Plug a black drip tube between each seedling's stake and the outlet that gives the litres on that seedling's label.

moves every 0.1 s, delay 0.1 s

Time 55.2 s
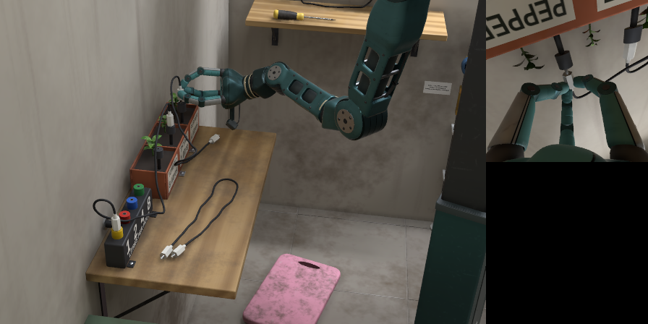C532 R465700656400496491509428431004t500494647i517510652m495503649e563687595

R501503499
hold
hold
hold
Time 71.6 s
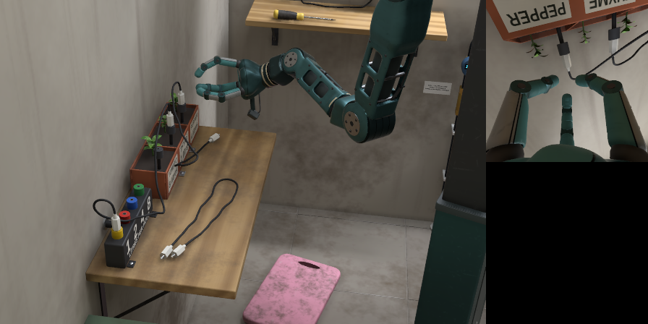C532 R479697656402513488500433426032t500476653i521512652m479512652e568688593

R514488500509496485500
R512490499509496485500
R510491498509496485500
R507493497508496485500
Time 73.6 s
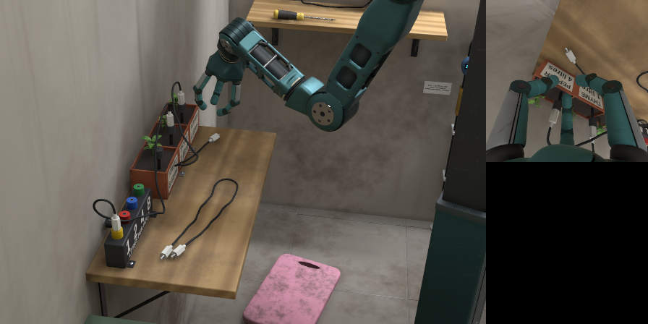C532 R482716654476597511489508401032t500476653i521512652m479512652e547682597

R498523499505498492500
R499512500503499496500
hold
R501500500
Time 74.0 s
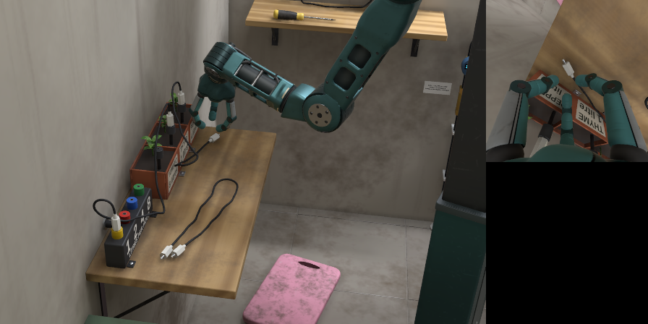C532 R482725654486598517493516402032t500476653i521512652m479512652e546682596

hold
hold
hold
R500506501500499500500
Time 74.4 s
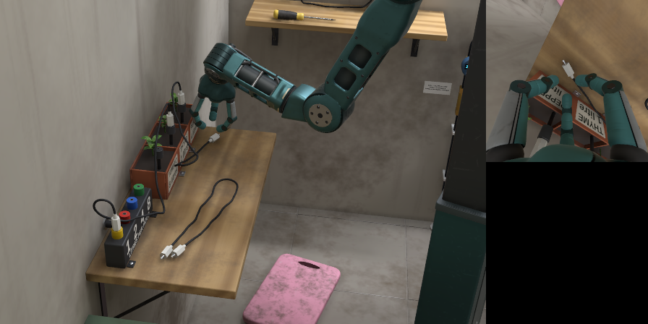C532 R482725654486598517493516402032t500476653i521512652m479512652e546682596

R501512502500497500500
R501516503500495499500
R500517503500495499500
R499516502
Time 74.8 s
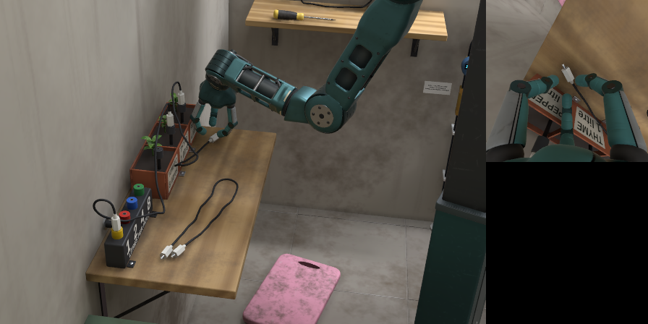C532 R482731655486598516499516401032t500476653i521512652m479512652e547683596

R499513501500499500500
R499509501
R499506501
hold
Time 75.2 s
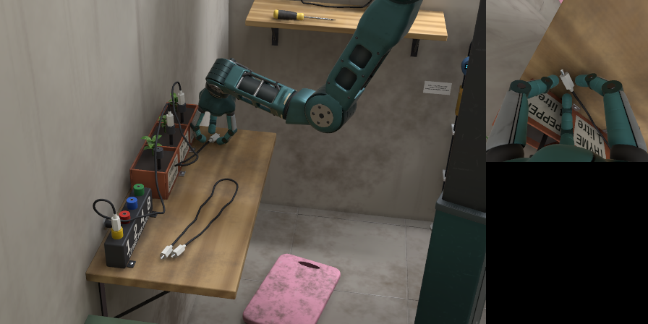C532 R482735656486598516500516401031t500476653i521512652m479512652e547682596

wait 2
Rt500503500i499500501m501499500
Rt500505500i497499501m503498501
Rt500505500
Rt500505500i497498501m504498500
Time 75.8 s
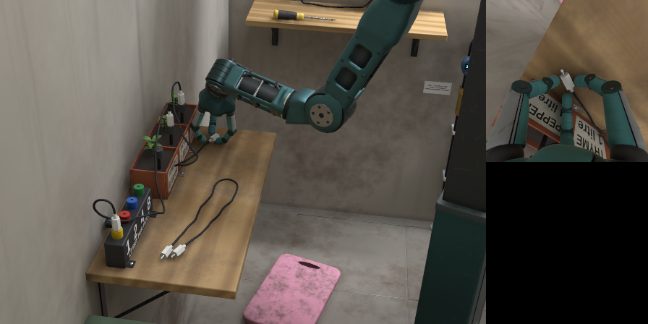C532 R482735656486598516500516401026t500479653i519511652m481511653e547682596

Rt500505500i497498501m505497500
Rt500505500i497498501m505497500
Rt500501500i501500501m505497500
Ri501501500m505497500
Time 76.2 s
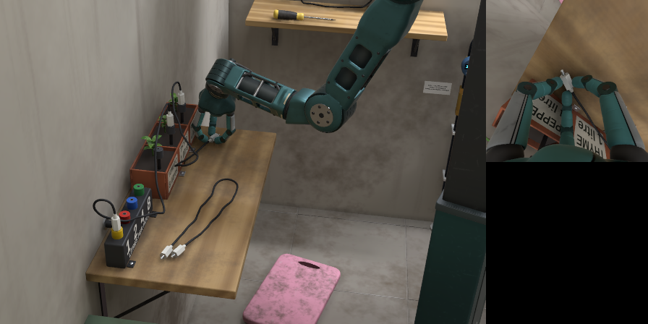C532 R482735656486598516500516401017t500484653i516509653m486508653e547682596

Rm505497499
Rm506497499
Rt500507497i492496497m508495495
hold
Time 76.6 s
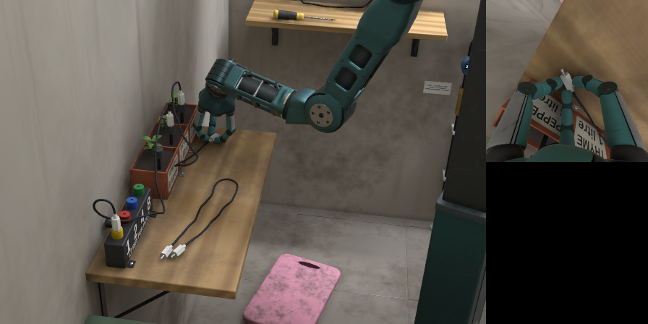C532 R482735656486598516500516401016t500483653i517510652m489506653e547682596

hold
hold
R500501500
R500498500
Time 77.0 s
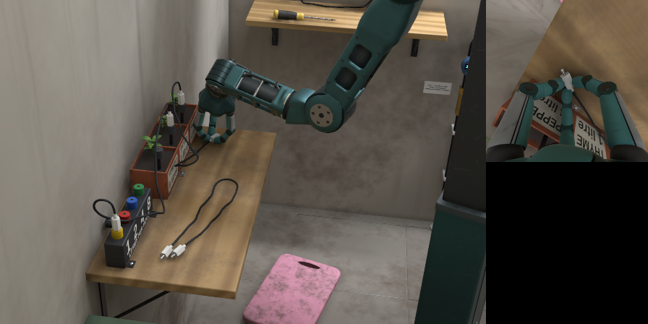C532 R482735656486598516500516401012t500487651i516509652m491505652e547682596

R500493500
R500489500
R500485500t500503499i493496497m505497498
R500482500i492495496m506497497
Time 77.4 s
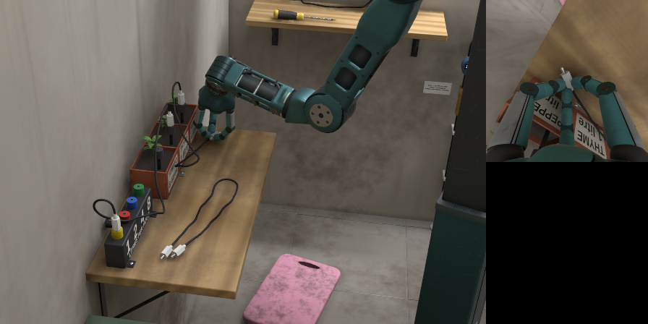C532 R482732656486598516500516401008t500488651i515508652m492505651e547682596

R500481500t500504498i491495495m507496496
R500487500t500505497i490494494m508495495
Ri489494494m509495494
Rt500503498i492495496m506497496
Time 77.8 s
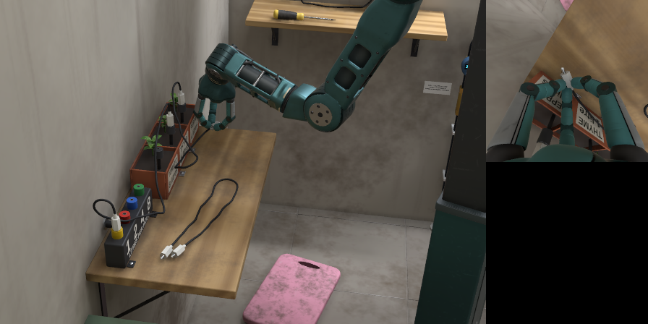C532 R482725656486598516500516401007t500490650i514508651m493504651e546682597

Rt500501500i492496497m505497497
Rt500502499i491495496m506497497
Rt500503499i490494495m507496496
Rt500504498
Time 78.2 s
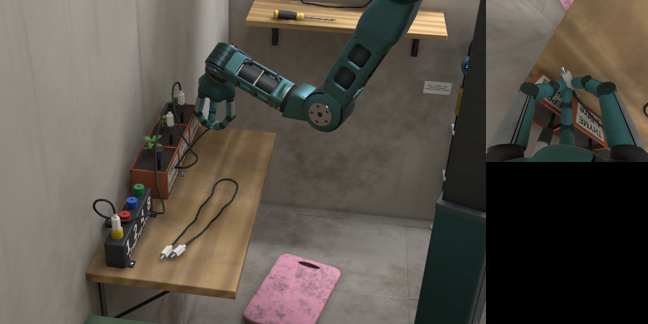C532 R482725656486598516500516401007t500489650i515508652m493504651e546682597

Rt500501500i494496497m504498498
Rm504498498
Rm504498498
Rt500501499
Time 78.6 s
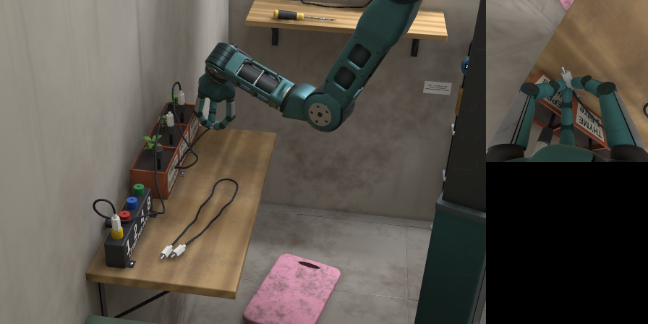C532 R482725656486598516500516401007t500489651i515508652m493504651e546682597

Rt500502499i492496497m505498497
Rt500503498i491495496m506497496
Rt500501499i493496497m504498497
R500501500499500500500t500502499i492496496m505498497
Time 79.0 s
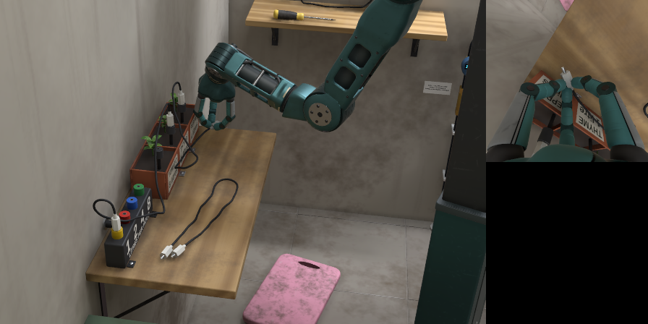C532 R482725656486598516500516401007t500489651i515508652m493504651e546682597

R500507501496501498500t500503499i491495496m507497496
R500513502493502496500t500504498i490494495m508497495
R499518502491503494500i489494495m509496495
R499519502490503494500t500505497i488493494m510495494
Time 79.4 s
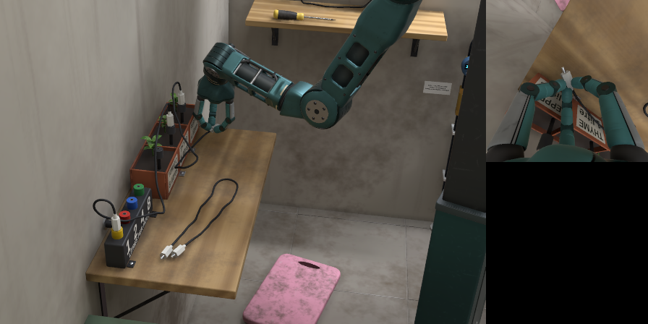C532 R482729656491599509499509400007t500490651i515508652m493504651e542680600

R499516502491503495500t500506497i487493493m511495493
R500511501493502496500i486492492m512494492
R500505500t500507497i485491492m513494492
R501503500t500506497m513494492
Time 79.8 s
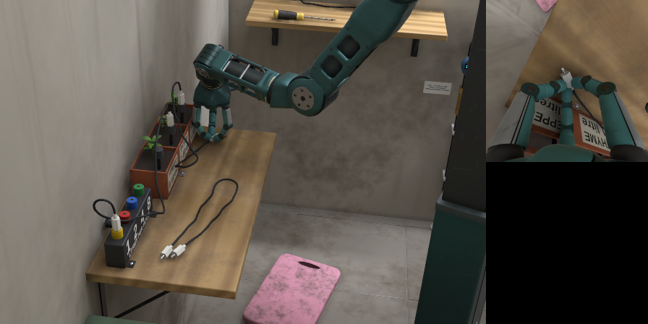C532 R482735656498600497495497400006t500491650i514508651m493504651e537676604

Ri484491491m514493491
Rt500507496i483491491m515493490
R499501501t500508496i482490490m516492489
Rt500508495i481490489m516492488
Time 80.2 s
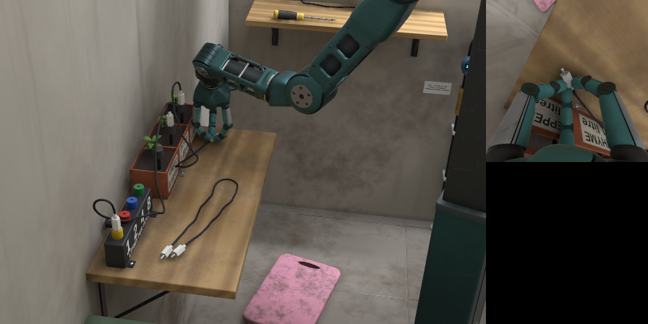C532 R482735657498600497495497400006t500491650i514508651m493504651e537676605

Rt500509495i480489489m517492488
Rt500510495i479489488m518491487
Rt500511494i478488487m519491486
Ri478488486m520490485
Rt500512493i477487485m521490484
Ri476487485m522490483
Ri476487485m522490484
Rt500506497i488493494m511495493
Rt500499500i499500500m499500500
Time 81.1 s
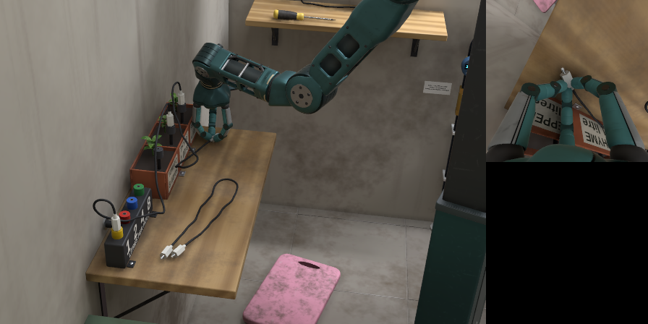C532 R482735657498600497495497400005t500491650i514508651m494504650e537676605

Ri501500500
Rt500498500i501501500m498501500
Rt500498500i501501500m498501500
Rt500496500i503501500m496502500
Rt500488502i508505501m486508501
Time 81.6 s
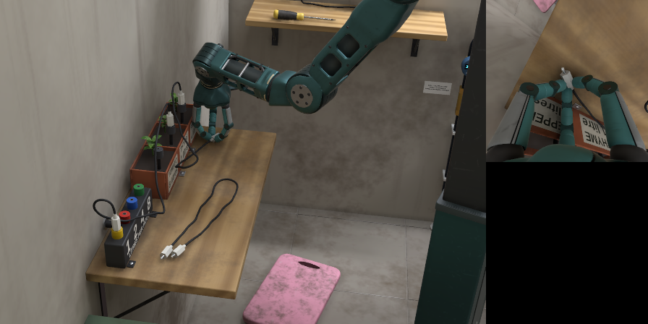C532 R482735657498600497495497400009t500489650i517510651m493504650e537676605

Rt500485503i510506501m483510502
Rt500489502i506504501m482511502
Rt500496501i501500500m483510502
R493498499i497498500m484509502
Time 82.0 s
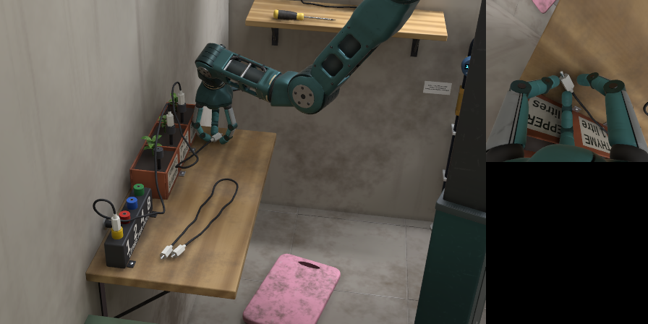C532 R483736657498600497495496400031t500476652i525514652m484510650e538676605

Ri496498500m485509502
R491496498m486508502
R492494498
R491487498m488507502
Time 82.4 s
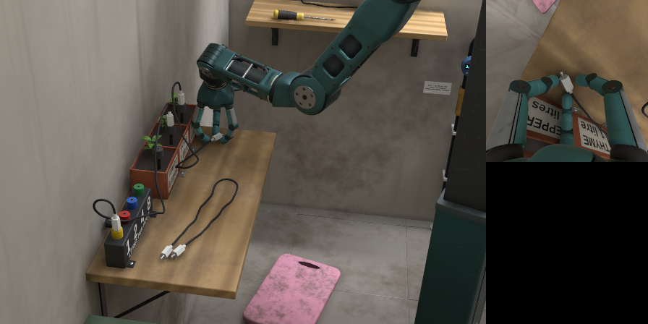C532 R484735657498600497496497400033t500476652i521512652m478513651e539677604

R491477499
R491472501m491505502
R493473501
R495482501m495503501
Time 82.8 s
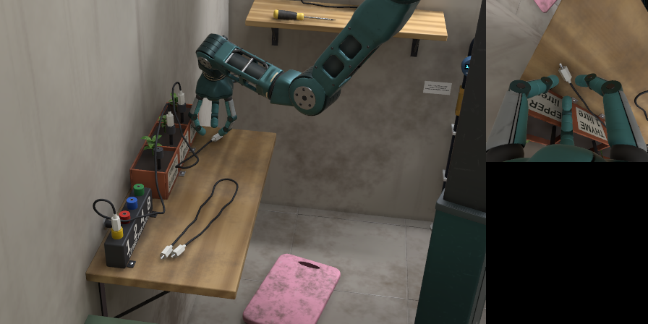C532 R483727656497600497496497400036t500475652i521512652m473516653e538676604

R497492501m497502501
R498497500m499501501
Rm500500501
Rm502499500
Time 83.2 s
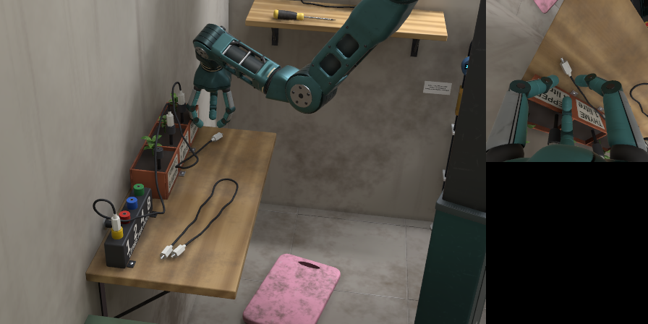C532 R482723656498600497496497400037t500475652i521512652m472516654e537676605

Rm503498500
Rm504498500
Rm504498499
Rm504498499
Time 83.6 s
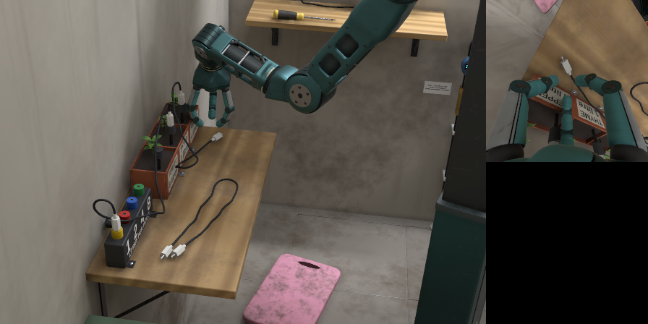C532 R482723656498600497495497400035t500475652i521512652m476514654e537676605

R502503500502501501500
R504509499505502503500
R505512498507502504500
R506513498509503505500
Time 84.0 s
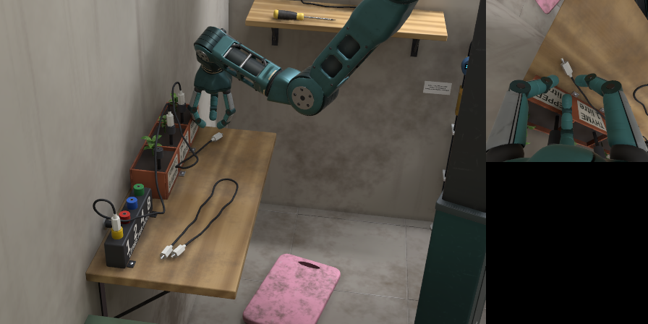C532 R483726656495600502494501400032t500475652i521512652m478512653e540678602

R504513499509503506500
R502513500509503506500
R501513501507502504500
R499513501
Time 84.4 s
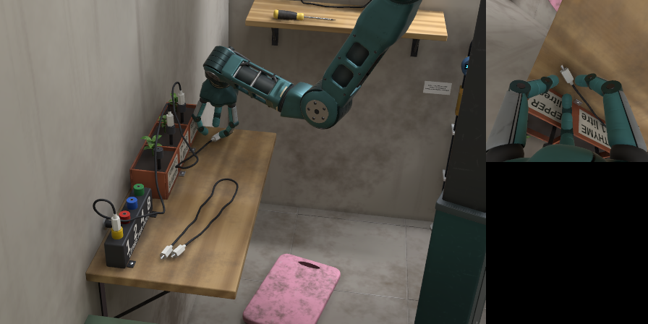C532 R484731657487598515489514402032t500475652i521512652m478512653e546682597

R498511501
R499507502
R500503501
hold
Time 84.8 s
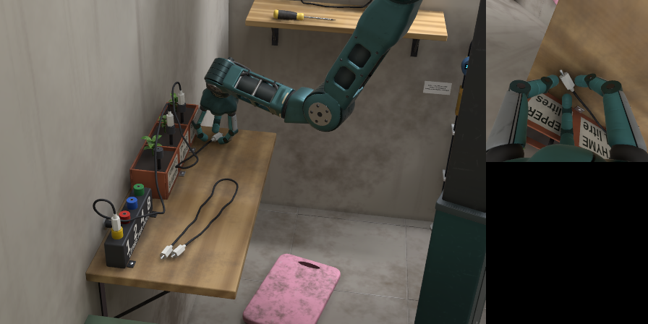C532 R483735657487598517488515402031t500475652i520511652m478512653e546682597

Ri502501501
hold
Rm501499499
Rt500505500i498499501m505497500
hold
Rt500505500i497498501
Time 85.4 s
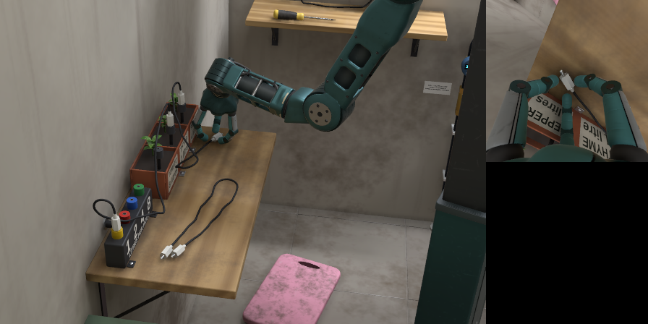C532 R484735657487598517488515402027t500478652i519511652m481511653e546682597

Rt500505500i497498501m505497500
Rt500505500i497498501m505497500
Rt500501500i501500501m505497500
Rt500499500i501501500m505497500
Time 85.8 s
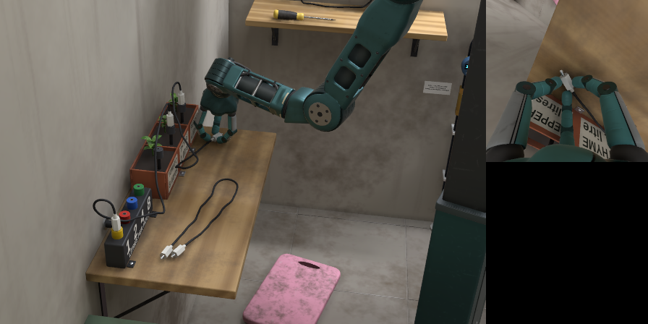C532 R484735657487598517488515402018t500483653i516509653m486508653e546682597

Rm505497500
Rt500507497i492495497m508495496
R500502500t500508497m508495495
Rt500508497i491495496m508495494
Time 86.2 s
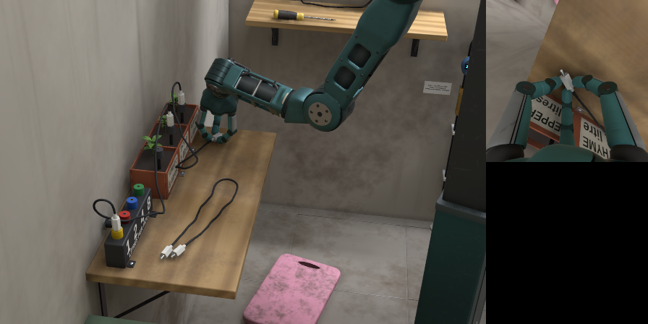C532 R483735657487598517488515402014t500484652i516509652m490506653e546682597

Rt500504499i492496497m506496496
R500499501
R500495500
R500491500t500504498
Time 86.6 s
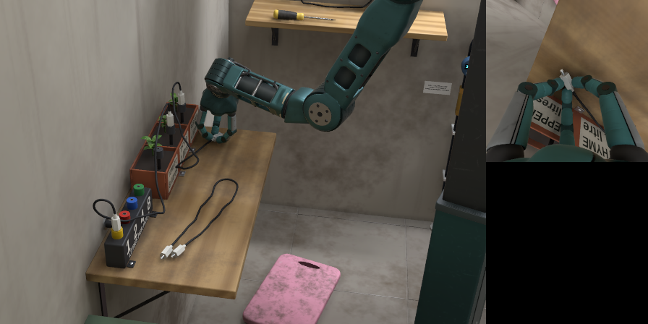C532 R483735657487598517488515402011t500486652i515509652m491505652e546682597

R500487500m505497497
R500483500t500503498i492496496m506496496
R500480500t500504498i491495496m507496496
R500485500t500505498i490494495m508495495
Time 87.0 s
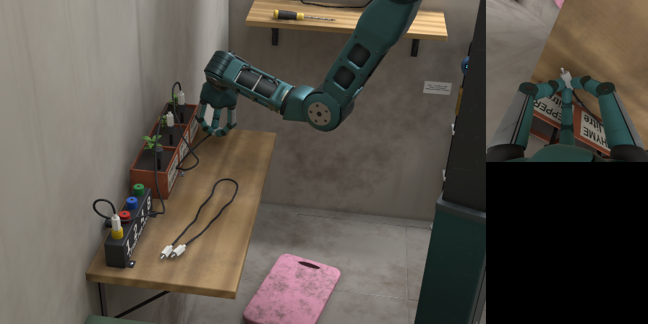C532 R483728657487598517488515402009t500488651i514508652m492505651e546682597

R500493500i489494494m509495495
Rt500502499i492496496m505497497
Rt500501500i493496497m504498498
hold
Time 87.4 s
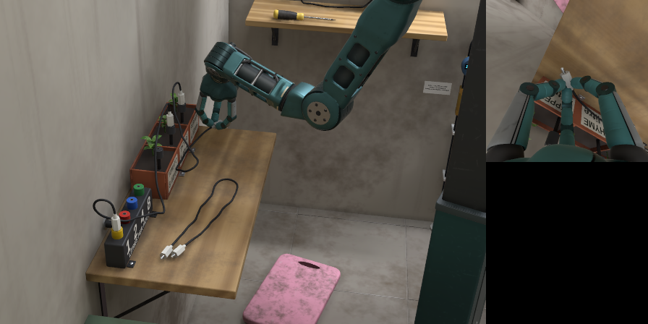C532 R483725657487598517488515402008t500488651i514508652m492505651e545682597

hold
Rt500502499m505497497
Rt500503498i491495495m506497496
Rt500504498i490495495m507496496
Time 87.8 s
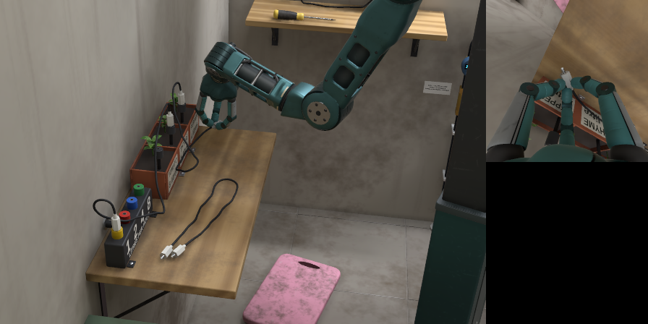C532 R483725657487598517488515402008t500488651i514508652m492505651e545682597

Ri489494494m508496495
Rt500501499i493496497m504498497
hold
hold
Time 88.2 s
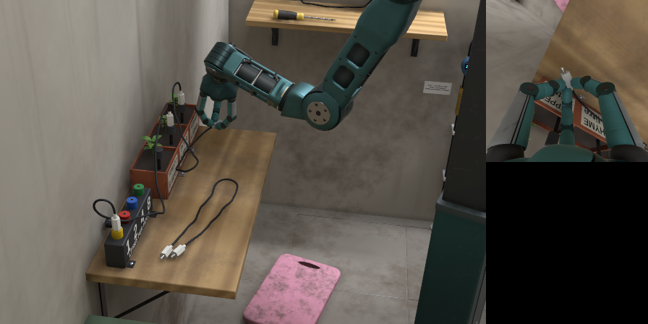C532 R483725657487598517488515402008t500488651i514508652m492505651e545682597

R501501500t500502499m505498497
R503505499498499498500t500503499i491495496m506497497
R506509498495498497500t500504498i490495495m507496496
R508512498493497496500i489494495m509496496
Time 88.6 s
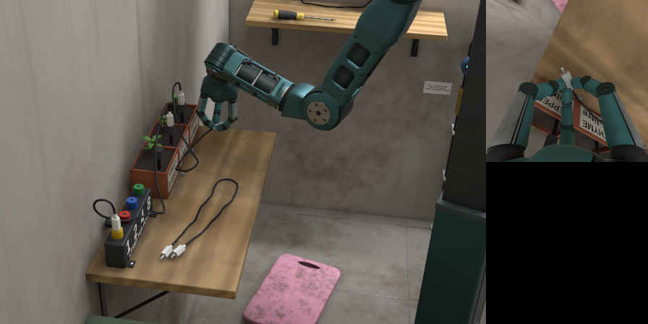C532 R485728657489599513490512401008t500488651i514508652m492505651e545682598

R509514497492497495500t500505498i488493494m510495495
R509513497492497495500m509495495
R509513497493497496500t500501499i492496496m505498497
R508511498494497497500t500502499i491495496m506497497
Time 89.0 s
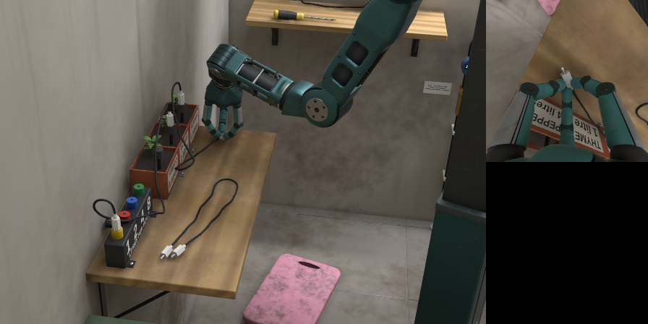C532 R489734655496600501495501400007t500489651i514508652m492504651e545681600

R506508498496498497500i490495495m507497496
R503504499498499498500i491495496m507497496
Rt500503499i490495495m508497495
Rt500504498i489494494m509496494
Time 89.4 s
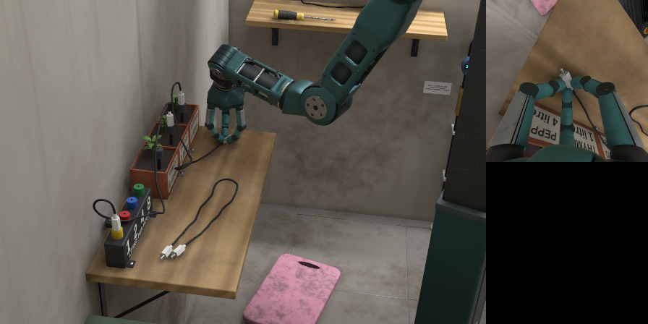C532 R490735655498600498498498400007t500489650i514508652m492505651e545681601

Rt500505498i488494494m510495494
R500500500500500500500t500505497i487493493m511495493
Rt500506497i486493493m512494492
Rt500507497i485492492m513494492
Rt500508496i484491491m514493491
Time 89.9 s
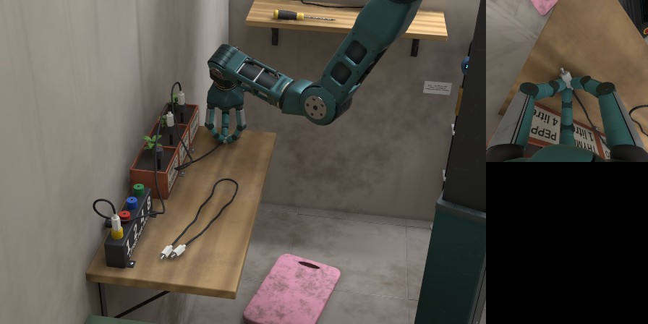C532 R490735655498600498498498400007t500489650i514508652m492504651e545681601

Rt500507497i485492493m513494492
Rt500502499i494497497m505498497
Rt500499500i500500499m499500500
Rt500498500i501500500m498501500
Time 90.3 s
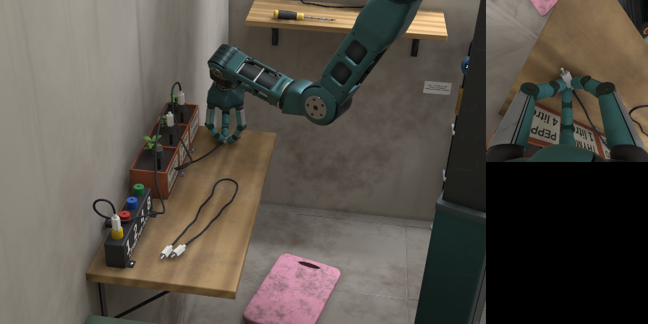C532 R490735655498600498498498400008t500489650i515508652m492504651e545681601

Rt500497500i501501500m498501500
Rt500497500i502501500m497502500
Rt500494500i504502500m495503500
Rt500490501i508505500m490506501
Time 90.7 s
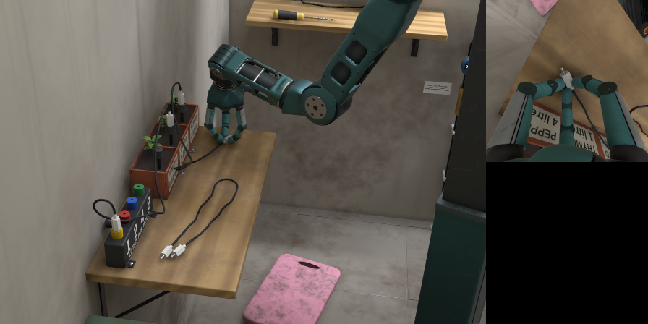C532 R490735655498600498498498400014t500485650i517510652m489506651e545681601

Rt500491502i507504501m490506501
Ri503502501
Ri499500501
hold
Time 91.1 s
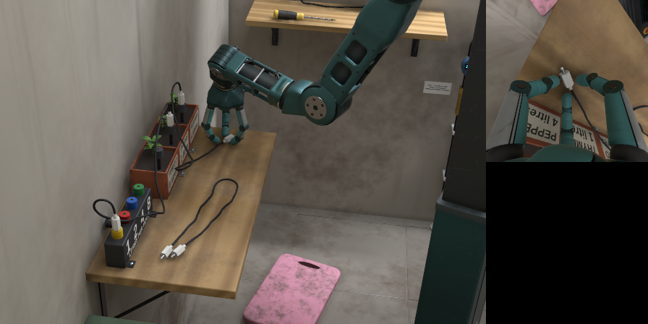C532 R490735655498600498498498400031t500477652i522512653m479512652e545681601

hold
R501498500t500499500
R502496499
R501488499
R500480499
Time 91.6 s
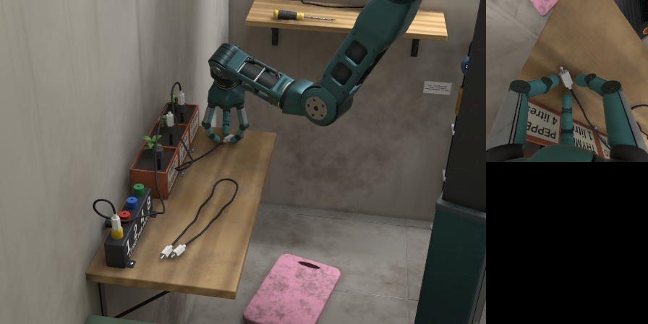C532 R491733655498600498497498400032t500476652i521512653m479512652e545681601

R500476500
R500477500
R500485500
hold
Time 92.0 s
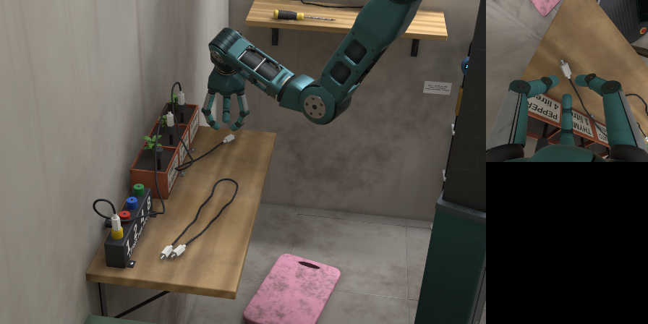C532 R491724654498600498498498400032t500476652i521512653m479512652e544680601

R500499500
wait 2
R500508502499503500500
R500516504499506500500
R500520504500508500500
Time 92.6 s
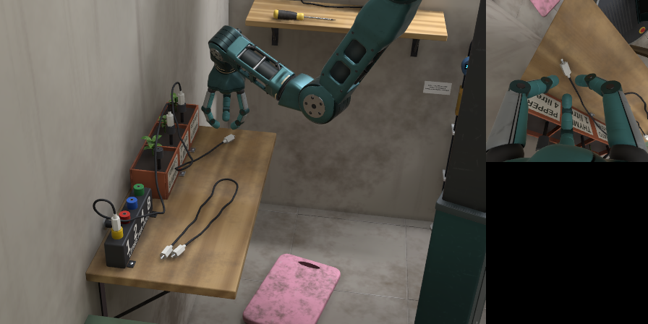C532 R491726655498600497495497400032t500476652i521512653m479512652e544680602

R500521503500509500500
R500520501500506500500
R500517500500503500500
R500511499
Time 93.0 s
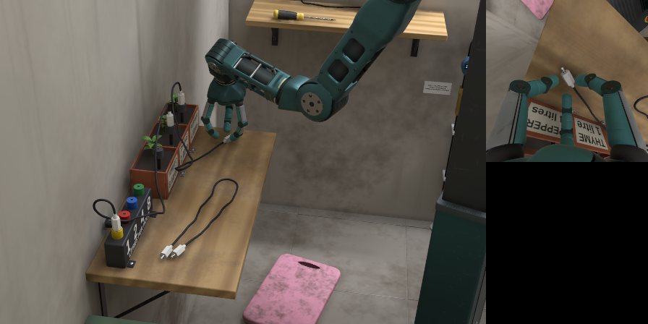C532 R491734656498600497484496401032t500476652i521512653m479512652e543679602

R500506499
hold
hold
Rt500501501i497498500m502499501
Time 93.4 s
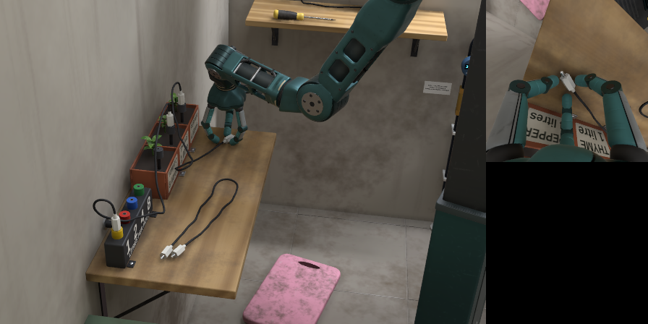C532 R491736656498600497484497401031t500476652i521512653m479512652e543679602

Rt500504501i496497500m504498501
Rm504498500
Rt500505500i495497500m505497500
Rt500506500i495497500m505497500
